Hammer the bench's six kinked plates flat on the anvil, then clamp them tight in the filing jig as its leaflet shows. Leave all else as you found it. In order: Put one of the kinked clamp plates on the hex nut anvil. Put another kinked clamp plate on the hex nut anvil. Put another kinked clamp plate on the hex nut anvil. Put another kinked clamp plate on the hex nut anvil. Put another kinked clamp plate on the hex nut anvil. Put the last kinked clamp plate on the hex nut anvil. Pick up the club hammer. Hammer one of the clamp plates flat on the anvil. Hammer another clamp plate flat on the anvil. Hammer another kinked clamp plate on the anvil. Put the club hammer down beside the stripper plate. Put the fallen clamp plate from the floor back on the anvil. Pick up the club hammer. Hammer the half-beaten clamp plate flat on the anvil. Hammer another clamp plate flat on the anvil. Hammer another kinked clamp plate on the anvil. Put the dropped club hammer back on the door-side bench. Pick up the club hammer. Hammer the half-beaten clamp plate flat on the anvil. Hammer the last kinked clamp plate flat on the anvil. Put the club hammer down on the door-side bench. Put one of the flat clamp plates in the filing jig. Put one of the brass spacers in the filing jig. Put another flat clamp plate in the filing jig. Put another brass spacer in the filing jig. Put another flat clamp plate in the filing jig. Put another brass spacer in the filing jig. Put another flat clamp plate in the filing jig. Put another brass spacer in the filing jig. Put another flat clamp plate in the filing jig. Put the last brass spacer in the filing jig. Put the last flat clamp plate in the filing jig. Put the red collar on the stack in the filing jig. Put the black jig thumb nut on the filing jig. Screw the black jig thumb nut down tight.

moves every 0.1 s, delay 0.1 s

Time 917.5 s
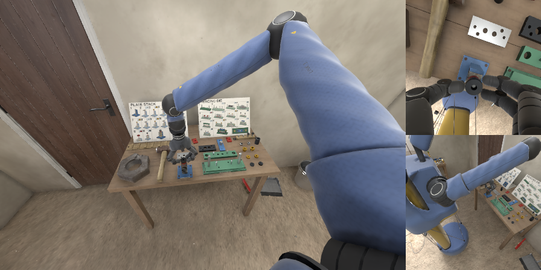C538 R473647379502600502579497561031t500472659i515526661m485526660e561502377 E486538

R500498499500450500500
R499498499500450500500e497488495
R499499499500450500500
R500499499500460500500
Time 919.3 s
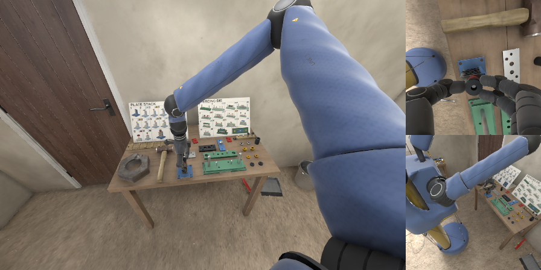C538 R473647379501600503521497598023t500475658i515521660m485521659e559496374 E486538

R499498500500544500500e504511505
R499499499500549500500m500495498
R499499499500551500500
R499499499499552500500e509518507
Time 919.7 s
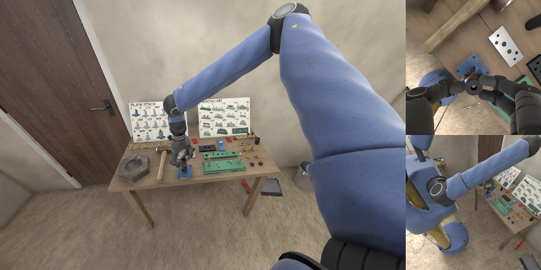C538 R473647379502600502574497568023t500475658i515521660m485521660e561501377 E486538

R500499499499553500500
R500498499500552500500e507516505
R500499499500552499500
R500499499500552499500
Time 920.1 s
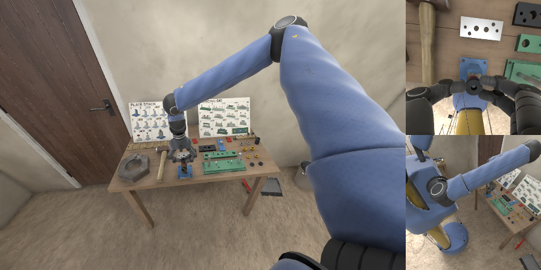C538 R473647379503600500600497498023t500475658i515521660m485521660e564507379 E486538

R499499499500552500500e509516505
R500499499500552500500
R500498499500551500500
R500499499499550500500e512517504
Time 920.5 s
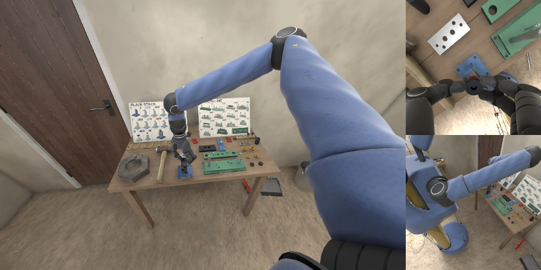C538 R473647380502600498572497430023t500475658i515521660m485521660e568514380 E486538

R499499499499550500500
R500498499500550500500
R499499498500550500500e509513502
R499499498500550500500
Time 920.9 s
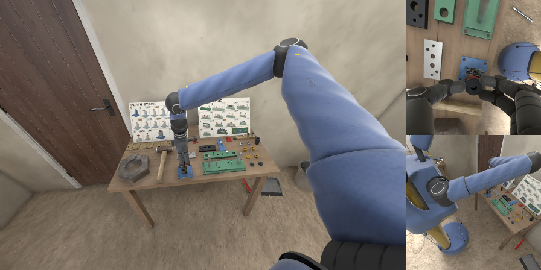C538 R473648379499600497507497400023t500475658i515521660m485521660e572519381 E486538

R499498498500549499500
R500499498499550499500
R499499499499550500500e508514502
R499499499500550500500
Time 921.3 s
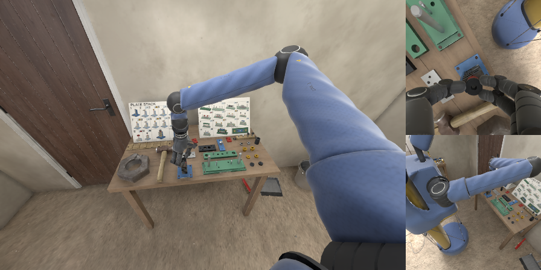C538 R473648379498600497440496420023t500475658i515521660m485521660e576525382 E486538

R499498498500550500500
R499499498500550500500e505512501
R499499499500550500500
R499498499499550500500
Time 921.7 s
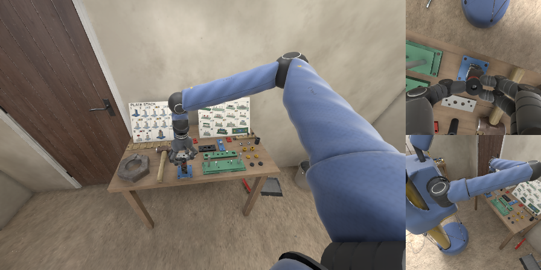C538 R473647379496600500401496490023t500475658i515521660m485521660e578529383 E486538

R499499499499550500500e502510501
R499499499500550499500
R499498499500550499500
R499499499500550500500e501512502
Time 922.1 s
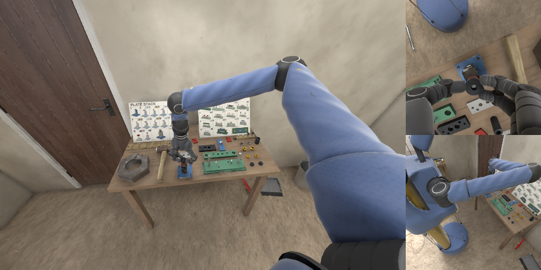C538 R473647379497600502419497558023t500475658i515521660m485521660e578533384 E486538

R499499499500546500500
R499498499500530500500
hold
hold
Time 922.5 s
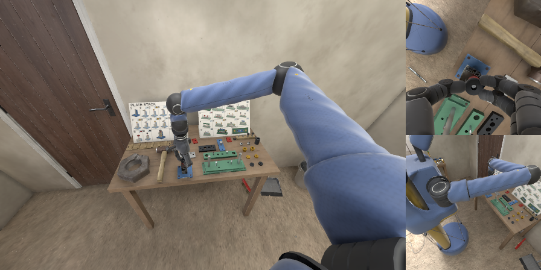C538 R473648379498600503445496583023t500475658i515521660m485521660e578536384 E486538

hold
Rt500504499i500497499m500497499
Rt500499500i500499500m500499500
Rt500498500i500501500m500502500
Rt500498500i500503500m500503500
Rt500498500i500504500m500504500
hold
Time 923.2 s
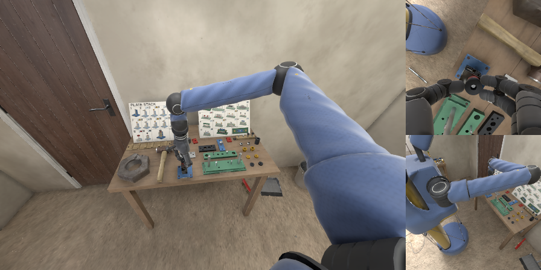C538 R473648379498600503444497583029t500472659i515524661m485524660e577536384 E486538

hold
R499499499t500500499i500502500
R499499499500490500500t500501500m500501500e500497499
R499499499500472500500i500501499
R500499499500458500500
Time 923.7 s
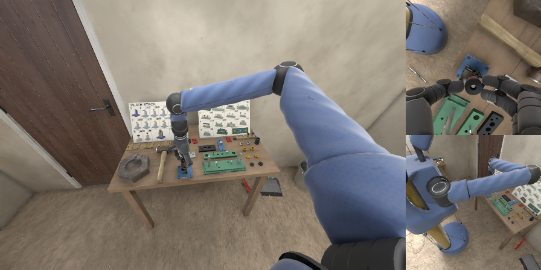C538 R472647379498600502436497577032t500472658i515526661m485526660e577534384 E486538

R500499499500453500500e503494499
R500499499500452500500
R499498499500452500500
R499499499500452500500e500493499
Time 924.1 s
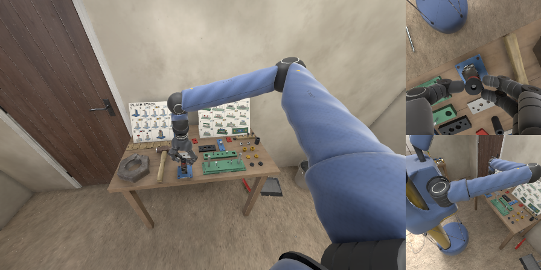C538 R473648379497600500401497510031t500472659i515526660m485526660e578532383 E486538

R499499499500452501500
R499498499500451501500e498490498
R499498499500451500500
R499498499501450500500
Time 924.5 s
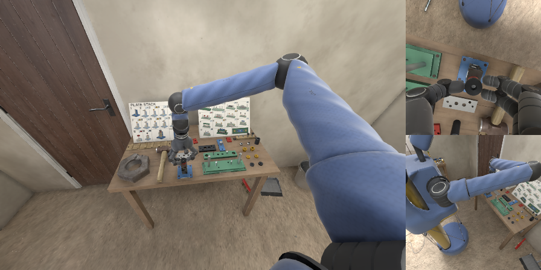C538 R472648379497600497418496443031t500472659i515526660m485526660e576527383 E486538

R499499499500450500500e494490499
R500499499500450500500
R499498499500451500500e492488499
R499498499500450500500
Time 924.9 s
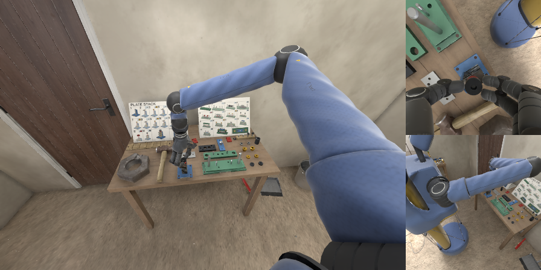C538 R473648379499600496467496406032t500472659i515526660m485526660e573522382 E486538

R499498499501450501500e490485497
R499500499501450501500
R499498499500450500500
R499498499500450500500
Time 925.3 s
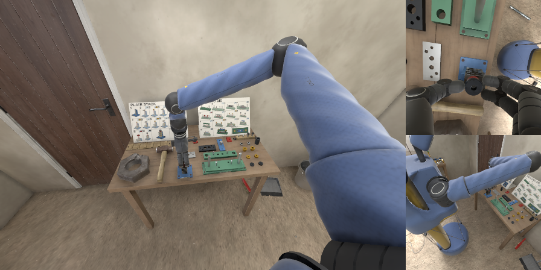C538 R473647380502600497547496412031t500472659i515526660m485526660e569516381 E486538

R499499498500449500500e490486497
R500499498500448500500
R499498498501448500500
R499499499501447501500e492486496
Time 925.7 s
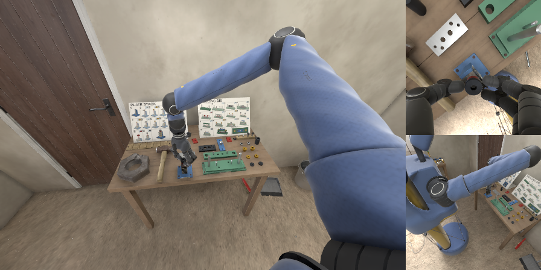C538 R473648379504600498591496458031t500472659i515526660m485526660e564510380 E486538

R499498499500447501500
R500498498500448500500
R500499498500448500500e494487495
R500499499500448500500
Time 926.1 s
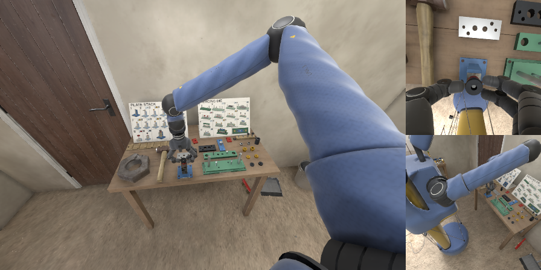C538 R473648379503600501595496532031t500472659i515526660m485526660e561503377 E486538

R499498499500449500500
R499498499500450501500
R500499499500449501500e497488495
R500499499500451500500
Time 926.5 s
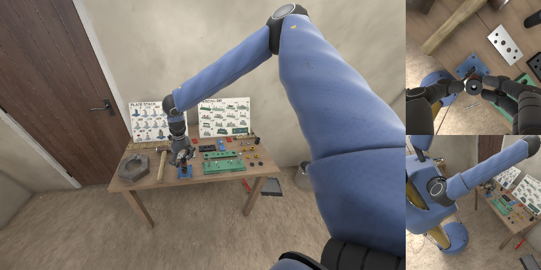C538 R473648380502600502547497588031t500472659i515526660m485526660e560497375 E486538

R499498498501467500500
R499499499500486500500
hold
hold
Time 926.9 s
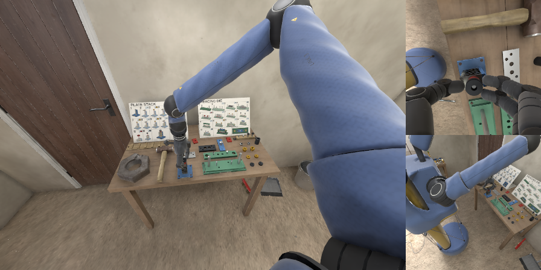C538 R473648380501600503510497599032t500472659i515526660m485526660e558495374 E486538

Rt500503500i500498500m500497500
Rt500501500i500495500m500494500
hold
Ri500495500m500494499
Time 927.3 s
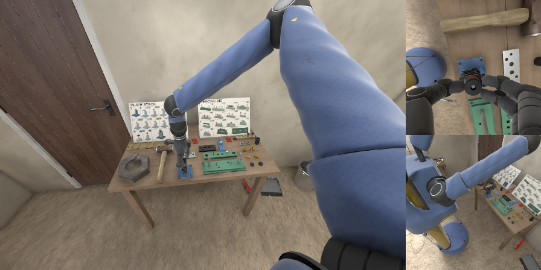C538 R473648380501600503510497599027t500473659i515524660m485523661e558495374 E486538

Ri500495500m500499499
Ri500495500
Rt500502499i500500499m500498499
Rt500505498i500498499m500496499
R500499498500501500500t500507497i500497498m500494498
R499499498500516500500i500496498
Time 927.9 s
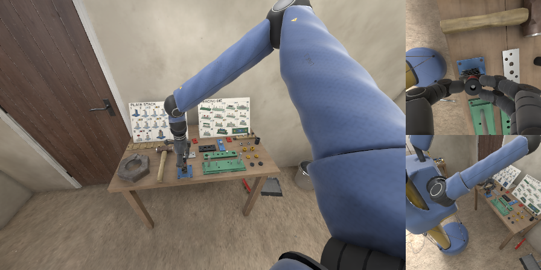C538 R473648380500600503511497599024t500474659i515520660m485520660e559495374 E486538

R499498499500536500500t500506498i500495498m500494498
R499498499500547500500t500506498i500494498m500493498e505514506
R499499499500550500500t500507497
R499499499500550500500t500508496i500494497m500492497
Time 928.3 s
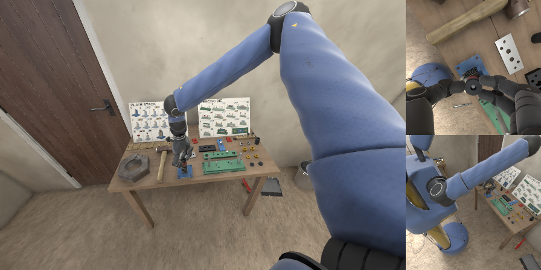C538 R473648380502600502565497576023t500474659i515520660m485520660e561500376 E486538

R499499499500551500500e506516506
R499499499500552500500
R499498499500553500500
R499499499500553500500e508516505
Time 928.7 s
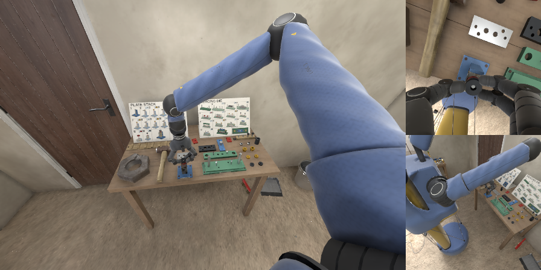C538 R473648380502600500599498511023t500474659i515520660m485520660e564507379 E486538

R499499499500553500500
R499498499500552500500
R499499499499551500500e509516504
R499498499499550500500
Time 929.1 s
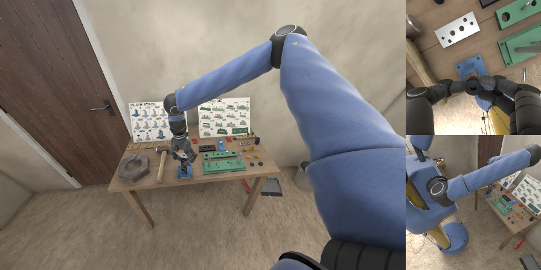C538 R473648380502600499585498447023t500474659i515520660m485520660e568513380 E486538

R499498499500550499500
R499499499500550500500
R499499499500550500500e510515503
R499498499500550500500
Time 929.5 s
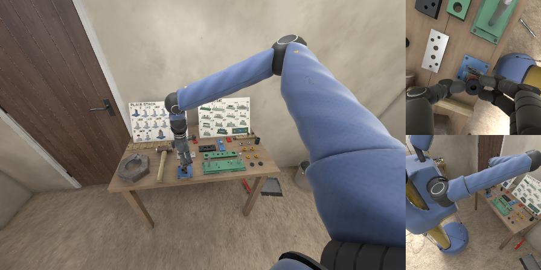C538 R473648379500600497529498404022t500475658i515520660m485520660e572519381 E486538

R499498499500550500500
R499499499499550500500e509514502
R499499499499550500500
R499498499500550500500
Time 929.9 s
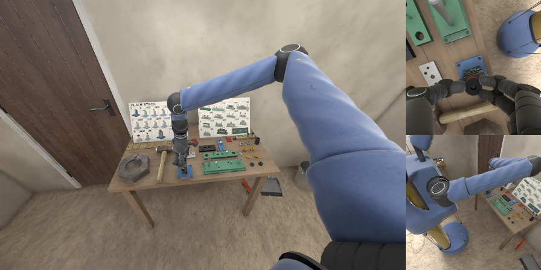C538 R472648379498600497458497409023t500475658i515520660m485520660e575524382 E486538

R500499499500550500500e507512501
R500499499499550500500
R499498499499550499500
R499498499500550499500e502511502
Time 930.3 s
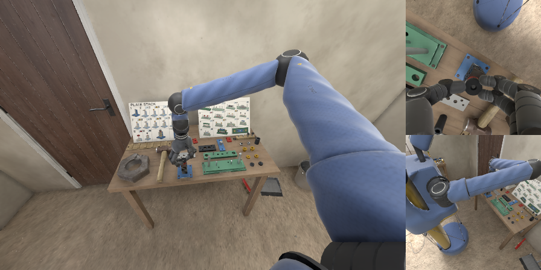C538 R473648379497600499405497469022t500475658i515520660m485520660e577529383 E486538

R499499499500550500500
R500498499500550500500
R500498499499550500500e501509501
R499499499499550500500
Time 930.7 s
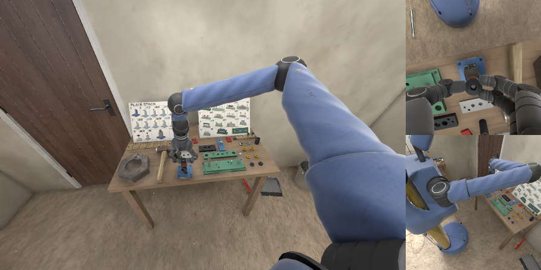C538 R472648379497600502408497540023t500475658i515520660m485520660e578533384 E486538

R499499499500550500500
R500499499500542500500e499508501
R500499499500524500500
hold
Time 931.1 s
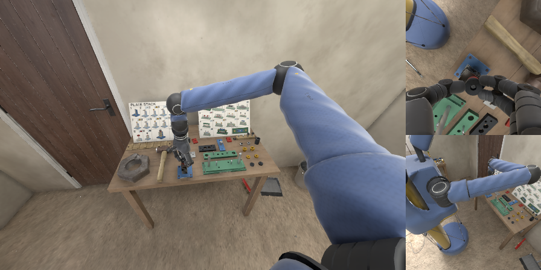C538 R472648379498600503444496583023t500474658i515520660m485520660e577535384 E486538

hold
R500498499500500500500t500506498i500494498m500493497
Rt500503499i500498499m500497499
Rt500499500i500501500m500501500
Rt500498500i500502500m500502500
Rt500497500i500503500m500503500
Rt500497500i500503500m500503500
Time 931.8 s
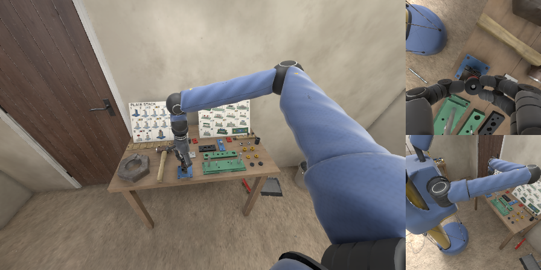C538 R473648380498600503445496583027t500472659i515522660m485521661e577535384 E486538

hold
R499499498t500500499i500503500m500503500
Rt500502500
Rm500502499
R499499499500499500500
R499499499500484500500
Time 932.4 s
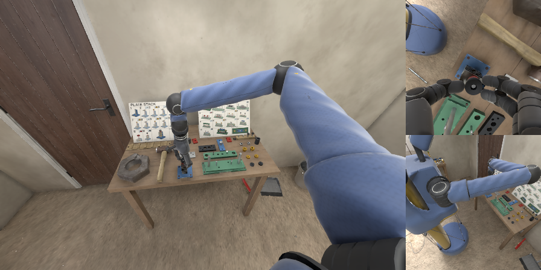C538 R472648379498600503444496583031t500472659i515526660m485526660e577535384 E486538

R500499499500466500500
R500499499500455500500e502493498
R499499499500452500500
R499498499500452500500
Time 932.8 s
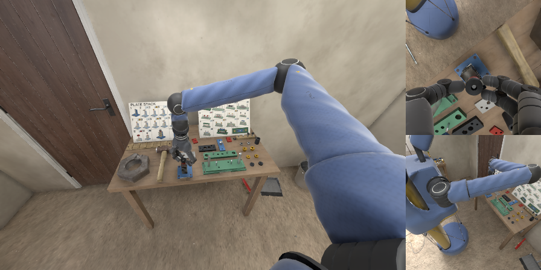C538 R472648379497600501408497539031t500472659i515526660m485526660e578532383 E486538

R499498499500453500500e500493499
R499499499500452500500
R499498499500451500500
R500498499500451500500e499492499
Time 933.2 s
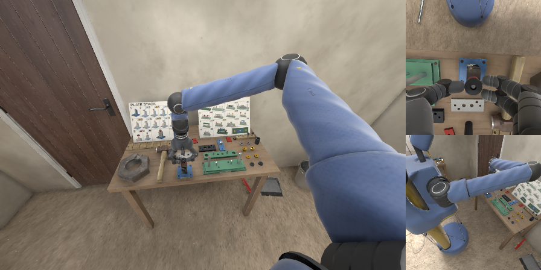C538 R472648379497600498404497471031t500472659i515526660m485526660e577529383 E486538

R499499499500451501500
R499499499500451501500e496490499
R499499499500450500500
R499498500501449500500
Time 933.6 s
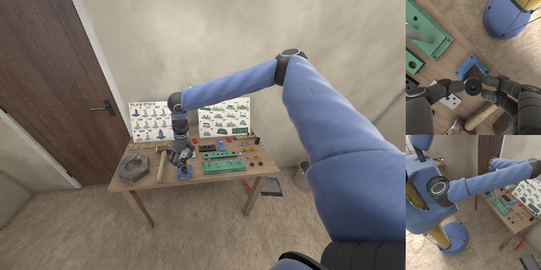C538 R472648379499600496455496411031t500472659i515526660m485526660e575525383 E486538

R499499499500450500500e491488498
R499498499500450500500
R499498499500450500500
R499499499500451500500e490487498
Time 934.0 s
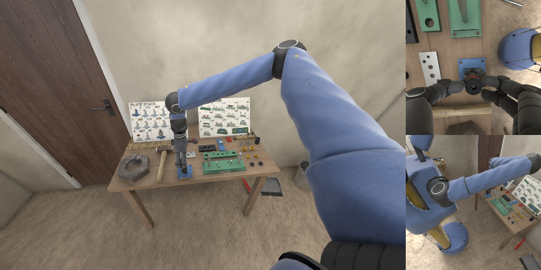C538 R473648380501600496526496404031t500472659i515526660m485526660e571519382 E486538

R499499499500450500500
R499498498500449500500
R499499498500449501500e491486497
R500498499500447501500
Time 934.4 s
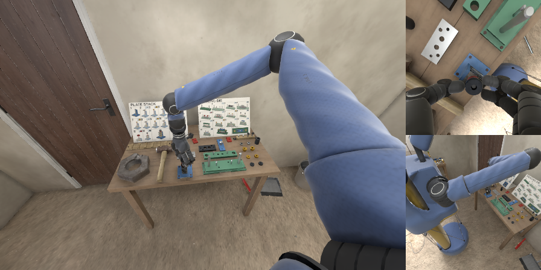C538 R473648379503600497579496439031t500472659i515526660m485526660e566512380 E486538

R499498499501448500500
R499499498501448500500
R499499498500448500500e492486495
R500499498500448500500
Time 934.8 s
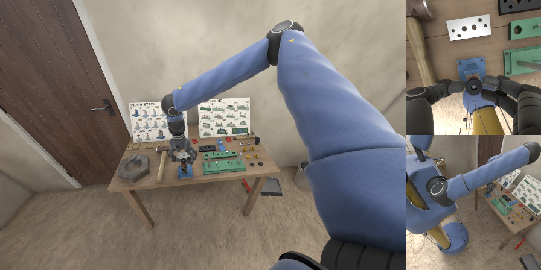C538 R472648379504600500599496510031t500472659i515526660m485526660e562506378 E486538

R500498499500447500500
R500498499500448500500e496488496
R500499499500449500500
R499498499500450500500e496487495
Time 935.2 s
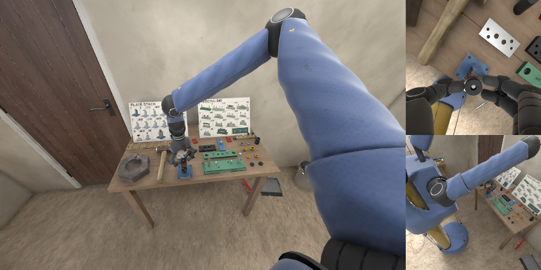C538 R473648380503600503565496575031t500472659i515526660m485526660e559500376 E486538

R499499499500450500500
R499498499500455501500
R500499498500473500500e501495498
R500499499500490500500
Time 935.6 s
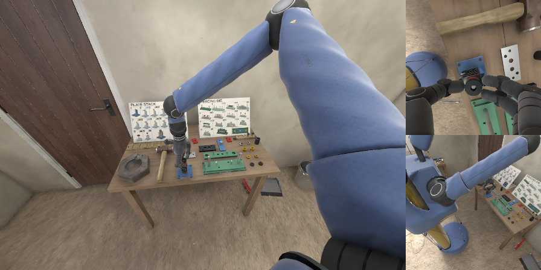C538 R473648379501600504511496599031t500472659i515526660m485526660e558495374 E486538

hold
hold
Rt500506500i500495500m500495500
Rt500501500
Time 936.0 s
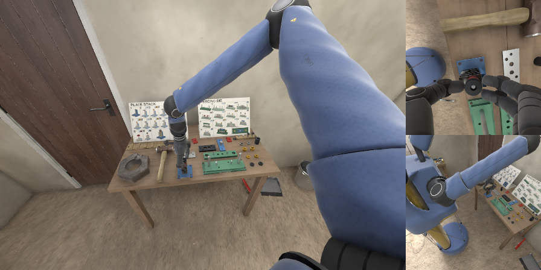C538 R473648380501600504510496599030t500473659i515525660m485525660e558495374 E486538

Ri500495500m500495500
Ri500495500m500499500
Ri500495500m500501500
Rt500503498i500499499m500498499
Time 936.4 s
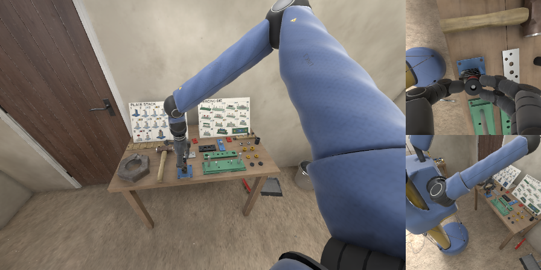C538 R473648380501600504510496599026t500473659i515520661m485522660e558495374 E486538

Rt500506497i500498498m500496498
hold
R499498499500503500500t500504498m500497499
R499498499500514500500t500504499i500497499m500497499
R499498499500525500500t500505498i500496498m500496499
R499498499500531500500e503508504
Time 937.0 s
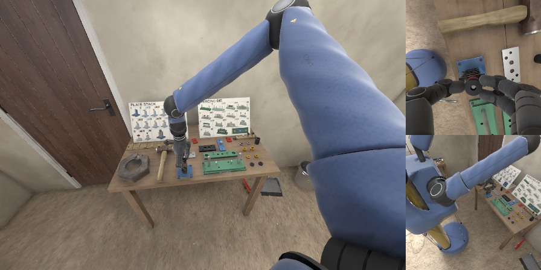C538 R473648380501600503529496596024t500474658i515520660m485522660e559497375 E486538

R499498499500532500500t500506497m500495498
R499498499500532500500t500507497i500495498
R499498499500532500500m500494498
R499498499500532500500t500509497i500493498m500493498e504511504
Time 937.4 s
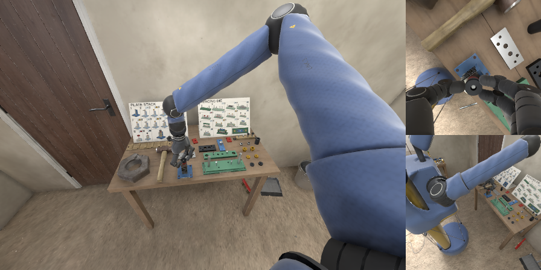C538 R473648380502600502569497572024t500474658i515520660m485521660e560501377 E486538

R499498499500532499500i500493497
R499498499500532499500m500493497
R499498499500532500500e505510504
R499499499500532500500
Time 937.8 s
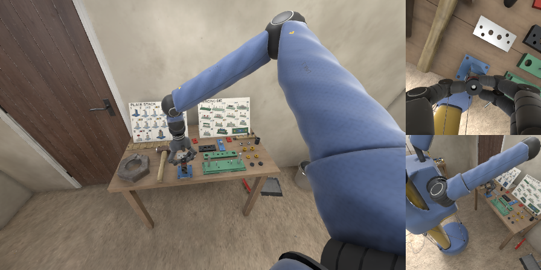C538 R473648380504600501592496539023t500475659i515520660m485521660e561504378 E486538

R500499499500532500500
R499498499500532500500
R499498499500532500500e506510503
R499498499500531500500
